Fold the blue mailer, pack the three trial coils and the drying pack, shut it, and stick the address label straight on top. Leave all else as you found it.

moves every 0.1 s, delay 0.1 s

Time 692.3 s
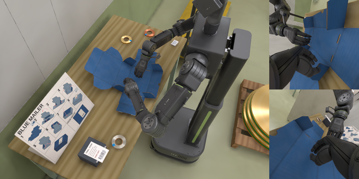C557 R518812489487599502462497407021t513524603i517558605m504558605r489560602l477562592e584776562 L493811461452585520457497410028t513481604i518439606m504441605r489440603l476441592e527751366

L504494500t499518500i500483500m500482500r501485500l499482497
Lt500518500i500483500m500480500r500482500l500483495
Lt500512500l501491496
Ll501494497
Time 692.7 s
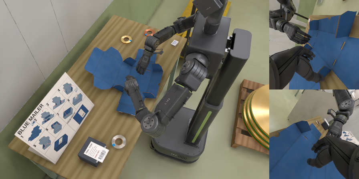C557 R519808490484599503465497406028t513519604i517559605m504559605r489560602l477562592e584775563 L494808461456588519458498409068t512501605i518420606m504422606r490422603l476422591e527751366

Ll500496498
hold
hold
hold
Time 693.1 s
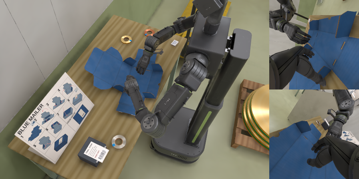C557 R519808490484599503465497406028t513519604i517559605m504559605r489560602l477561592e584775563 L494808461456588519458498409080t512507604i518414605m504415605r489415602l477416588e527751365

hold
R523490518505493513500 L519492519496492484500
R543482534510486525500 L537487536492484469500
R554483542513483530500 L545492549489481463500
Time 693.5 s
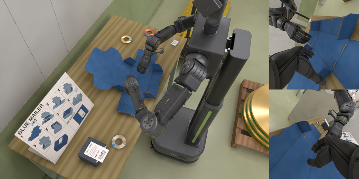C557 R521807493477597505468497405028t513519604i517559605m504559605r489560602l477561592e586775564 L497808463463592516462500408080t512507604i518415605m504415605r489415602l477416588e527751366

R549493538512484527500 L541505548490483469500
R535511526509489519500 L530524541493488479500
R522526516506493512500 L521538532496492486500
R511533507 L514547523498496493500
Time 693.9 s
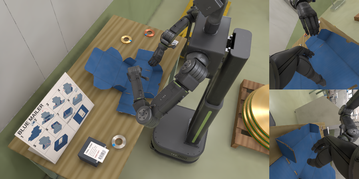C557 R536805505448585510485502401028t513519604i517559605m504559605r489560602l477561592e607764579 L511811479496600501480500402080t512507604i518415605m504415605r489415602l477416588e521762382

R505532502502498502500 L509549517
R502527500 L506542511
R501523500 L503532506
R502517500 L502523502
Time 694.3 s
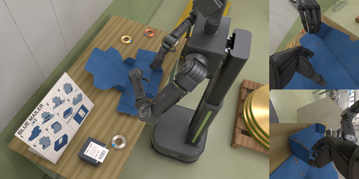C557 R537816506444582511487504401029t505518603i517559605m504559605r489560602l477561592e612765578 L514828485500600500482500402080t512507604i518415605m504415605r489415602l477416588e524771392

Rt509501501 L500518499
Rt515504502 L500512499
Rt518506502 L500507499
Rt521508502 Lm499499501
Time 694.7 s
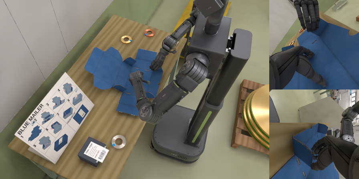C557 R537817506444582511487505401033t498513603i517559605m504559605r489560602l477561592e612765577 L514831485500600501482501402080t512507604i518415605m504415604r489415602l477416588e525772392

Rt524510501
Rt526512501
R500505500t522509501i500498500m500498500r500497500l500497500 Lm499499502
R500501500t515508501i500497500
R500497501t513508501m500498500
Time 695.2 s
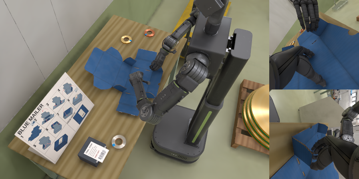C557 R537817506444582512487506401032t500514603i517559605m504558605r489559602l477560592e612765578 L514831485499600502482502402080t512507604i518415605m504415604r489415602l477416588e525772392

R500496504498498497500 Lt501499500m499498502
R500498507498496497500 Lm498498502
R501501510498496497500t509509499i500495499m500498499
R501504510t508519495i500490497m500495498
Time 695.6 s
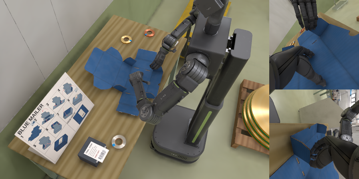C557 R538815507445583510489505401025t505519604i517557605m504557605r489557602l477559592e611763579 L514831485499600502482502402080t513507604i518415605m504415605r489415602l477416588e525772392

R502508508t509526491i500486496m500492498 Lm498497501
R501511504t508519494i500491497m500494499r500493500l500494500
R501511502t507486506i500510503m500504502r501500500l501500500 Lt501498501
Rt505480507i500509502r500501500
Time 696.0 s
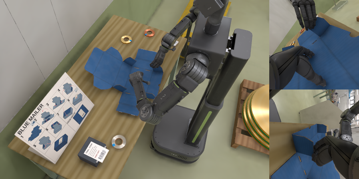C557 R538817510446584508491504400000t511537599i518549604m504550603r489554602l476556592e611761581 L514831485500600502482502402080t513507604i518415605m504415605r489415602l477416588e525772392

Rt503478506i500510502l500503500
Rt500493501i500503500 Lt501499500
Rt498502499i500499500
hold
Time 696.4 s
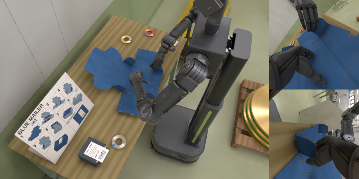C557 R538819510446584508491504400028t515517606i518559606m504556605r489557602l477558592e611761581 L514831485500600502482502402080t513506604i518415605m503414605r489415602l477416588e525772392

hold
R502500499501500504500t500504500i500498500m500498500r500497500l500498500
R504500499502500508500t500505500i500494500m500495500r500494500l500495500
R505500499502500508500t500505500m500495500l500495500
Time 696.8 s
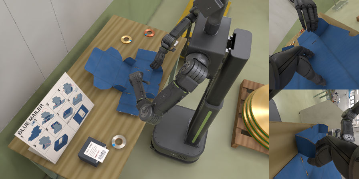C557 R538819510445583508491504400020t513523605i517556606m504555605r489555602l476557592e613761580 L514831485500600502482502402080t513507604i518415605m503414605r489415602l477416588e525772392

R504500500502500506500t500505500i500494500m500495500r500494500l500495500 Lt500499500
R502500500501500502500t500505500i500494500m500495500r500494500l500494500 Lt500498500
R500501500500500499500t500505500i500494500m500495500r500494500l500494500 Lt501498500m498499501
R496500501498500495500t500505500i500494500m500495500r500494500l501494500 Lt501496500
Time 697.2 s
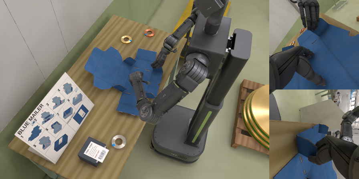C557 R539819510440579510491505401007t513529605i518548606m504549605r489548603l476550592e615761580 L514831485500600502482502402080t512506604i518415605m503413605r489415602l477416588e525772392

R493500502497500490500t500505500i500495500m500495500l501495500
R490501503496500485500t500502499m500499499r500496499l500495500 Lm499500502
R488501503495500482500t501511495i499492496m500498498r500496499l500495500
R487502503495500481500t502522490i499487494m500496497 Lm500502502
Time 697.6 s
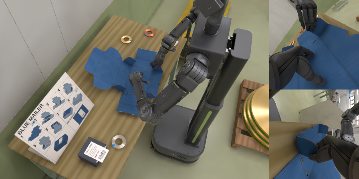C557 R537819510450586507491503400001t513531605i518544606m504544605r489542602l477544592e608760581 L514831485499600502482502402079t513504604i518415605m502412605r489415602l477416588e525772392

R486502504494500480500t504529485i499485492m500494497 Lm500503501
R486503505494500479500 Lm500504501
R485505505494500478500t503528486i498484492m501495498r501496498l500499500 Lm501504501
R485505504494500480500t503526487i499482492m501493497 Lm501505501
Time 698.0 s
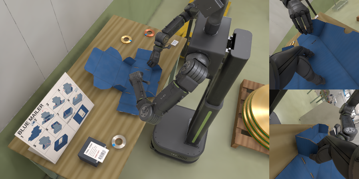C557 R534819511468595502492499400000t513534604i517544606m503543604r489541602l477541592e601759582 L514831485499600502482502402078t513504604i518415605m502411605r489415602l477416588e525772392

R486506503495500484500r502495498
R487508504497500490500 Lm501506501
R487510504499500495500 Lm501507502
R487512504
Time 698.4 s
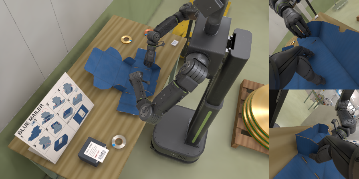C557 R530821512488599496491495401000t514535604i518544606m504544604r490540602l477540592e592760579 L514831485499600502482501402079t513504604i518415605m503412605r489415602l477416588e525772392

R487514504 Lm501508502
R488516503
R490516503t500524488i498481491m500491495
R492515502i498480490m500490494r500499499 Lm502509501
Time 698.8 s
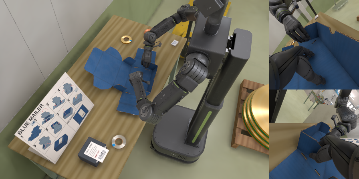C557 R526825513490599495491495401000t515535603i518545606m504544605r491537601l477540592e589763577 L514831485499600502482502402079t513504604i518415605m503412605r489415602l477416588e525772392

R494513502r499501500
R496510501 Lm502510501
R497507501 Lm502510502
Ri498481491r500499500 Lm502511502
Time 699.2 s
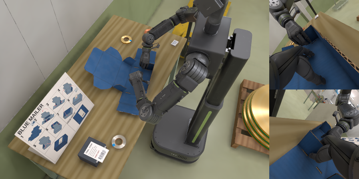C557 R524828514490599495491494401000t515535604i518544606m501543605r490537601l477540592e588764575 L514831486499600501483501402079t513504604i518415605m503412605r489415602l477416588e525773392

hold
hold
L501502497m502512502
Rt499524488m503490494r500499500 L501496497
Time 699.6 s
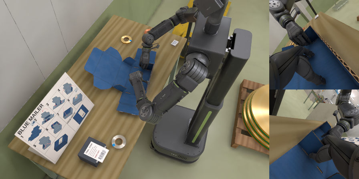C557 R523829514490599495491495401000t514535604i517545606m501543605r490536601l477540592e587764575 L514831486499600502483502402078t514504604i518415605m503413605r489415602l477416588e525772392

L501485497
L501475498t499503501
L501476499499500500500t499504500m499497499
Rt499523488m503489493 Lm498492499
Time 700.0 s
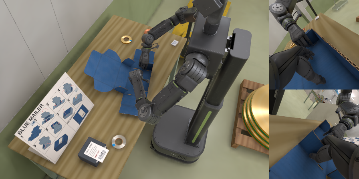C557 R523828514490599496491495401000t514535604i517545606m501543605r490536601l477540592e587764575 L514826485500600500482500402073t513505604i518415605m505424607r489415602l477416588e524771391

Lm499492499
L501499500t500501500m499495499
Rt498523488m500491494r501499500
L501496500t500495500i500503500m500502499r500503500l500503501
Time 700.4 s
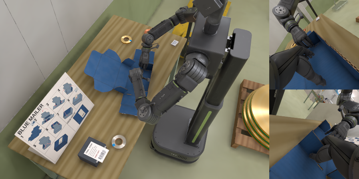C557 R523828514489599496491495401000t514535604i517545606m505543604r490535601l477540592e587764575 L514824485500600500483500402080t513507604i518415605m503415605r489415602l477416588e524770391

L499479498502501502500t500489500i500509500m500508500r500508500l500507503
L495459496503503504500t500487500i500512500m500513500r500512500l500511503
L489446491504505507500t500488500i500511500m500513500r500512500l500513502
L482446485504507507500t500487500i500511500m500512500r500512500l500511500
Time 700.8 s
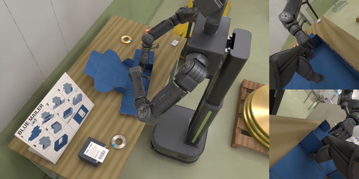C557 R523828514489599496491495401000t514535604i517545606m504543604r491535601l477540592e588764575 L513816484497600502481501402058t513496604i518425605m503425605r489424602l477427592e523768389

L471461476504510507500t500488500i500511500m500512500r500512500
L461477468503512506500t500496500i500501500m500501500r500505500l499499499
L453491463503513506500t501484497i500507499m500504499r500505500l500501500
L451498463502512506500t500498500i500504500m500503500l500502500
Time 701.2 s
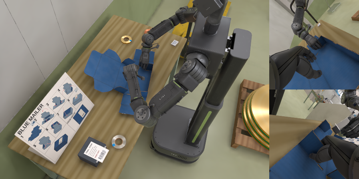C557 R523828514489599496491495401000t514535604i517545606m504543604r491535601l477540592e587764575 L502803476489599507469503405038t513484604i518434606m503435605r489436602l477435592e519759382

L459510469502510505500t500492498i500507499
L471520477501507504500t502481494i500513497m500508499
L484528487t500499500i500501500m500501500
L494529494500502501500t499509502i500496501
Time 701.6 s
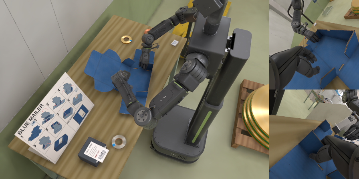C557 R523828514490599496491495401000t514535604i517545606m504543604r491535601l477540592e588764575 L489807466485598511458504409012t514468601i518446604m503442604r489438602l477437592e519755377

Rt497523489m500490494r500499499 L499527498
L501523500
L501515500
hold
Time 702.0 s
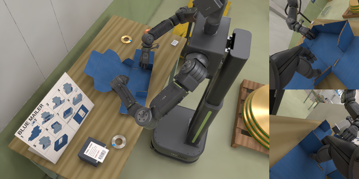C557 R523828514489599496491495401000t513534604i517544606m505543604r491535600l477540592e588764575 L488816465485598511457504410029t512481604i518439605m503440605r489438602l477437592e521759379

L501502500
hold
hold
L502492500t500503500i500498500m500498500r500498500l500498500
L504484499
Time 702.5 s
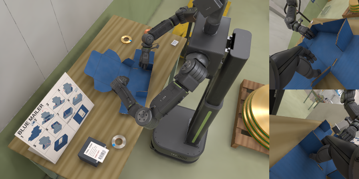C557 R523828514489599496491495401000t513534604i517544606m505543604r491535600l477540592e588764575 L488817465485598511457504410030t512481604i518439605m503440605r489438602l477437592e521759379

L506478496500497500500t500502500
L507478494500494500500
L505485491
L503494491500497500500
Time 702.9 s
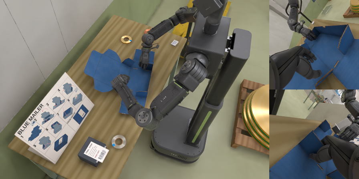C557 R523828514490599496491495401000t513534604i517544606m505543604r491535600l477540592e588764575 L490810464484598511461504408034t512484604i518437605m503438605r489437602l477435592e521756375

L501499493
hold
hold
hold
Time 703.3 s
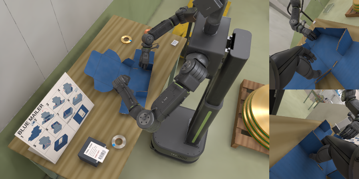C557 R523828514490599496491495401000t513534604i517544606m505543604r490535600l477540592e588764575 L490810462484598510462504407034t512484604i518437605m503438605r489437602l477435592e522755374

L499500492t500497500i500503500m500502500r500503500l500503500
L497500484t500495500i500505500m500504500r500505500l500505500
L497501481t500498500i500502500m500502500e503491489
L497503484t501491498i500504499m500502499
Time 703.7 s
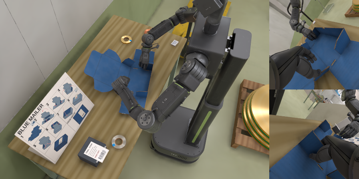C557 R523828514490599496491495401000t513534604i517544606m505543604r490535600l477540592e588764575 L489810459484598510462504407028t512481604i518441605m503440605r489440602l477439592e523754372

L499507490t500499500i500502500m500502500
L500511496t501491498i500505499m500502500
L502516502t502481494i500511497m500506499
L503518506t500499500i500501500m500501500
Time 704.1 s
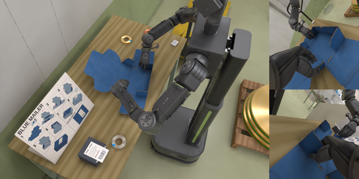C557 R523828514490599496491495401000t513534604i517544606m505543604r490535600l477540592e588764575 L488813456484598510462504407013t513470602i518447604m503443605r489441602l477440592e524754371

L503514510t499509503i500495502m500499501
L504509512t498515504i500493502
L502504510t499511502
Lt500506501
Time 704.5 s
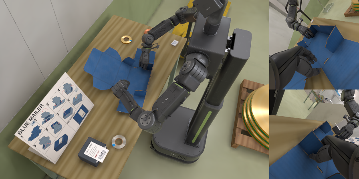C557 R523828514490599496491495401000t513534604i517544606m505543604r490535601l477540592e588764575 L489817459484598510462504407026t512481605i518443605m503443605r489442602l477440592e523757373

hold
L501500501t501500500
Rt498523489i499482491m499489493 Lt501498500
L501500500t501495500i500501500m500501500r500501500l500501500
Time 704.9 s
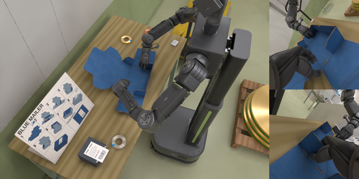C557 R523828514490599496491495401000t513534604i517544606m505543604r490535601l477540592e588764575 L489817459484598510462504407029t512484605i518443605m503443605r489442602l477440592e523757374

L499501495505502500500t501491498i500503499m500502499
L496502491509505499500t502483496i500507498m500504498
L491503491514507499500t500497499i500500501m500499500
L487505494515507499500t500501501i500498501m500499501
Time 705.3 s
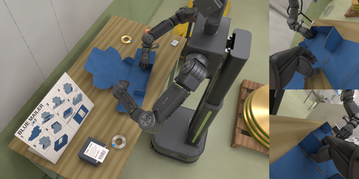C557 R523828514490599496491495401000t513534604i518544606m503543604r490535601l477540592e588764575 L488817457485597519458511410014t513473603i518447604m503445604r489442602l477441592e525757372

Ri498483492 L487505500515507500500t499506502
L490504504512505500500t500504501
L495502504508503500500
Ri497484493
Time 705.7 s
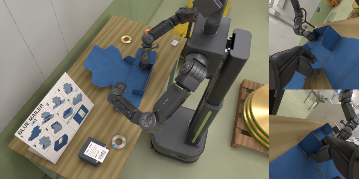C557 R523828514490599496491495401000t513534604i519544606m503543604r490535601l477540592e588764575 L484819458488593534453525415023t512479605i518444605m503444605r489442602l477441592e526761375

hold
L501500501
hold
L501499501t500502500i500497500m500497500r500498500l500497500
L503493500t500509500i500491500m500491500r500492500l500492500
L505487499t500514500i500488500m500488500r500489500l500490500
